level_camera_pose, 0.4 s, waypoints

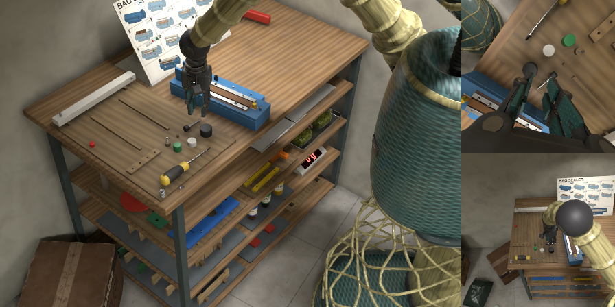R -92 1172 1395, 1 100 3, -97 0 23, 29. Base. Camera 1276, 0 70 71, 100 0 0
R477793599501600503403500523029 B500500500

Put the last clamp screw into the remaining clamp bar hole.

R468793571500600501405500469029
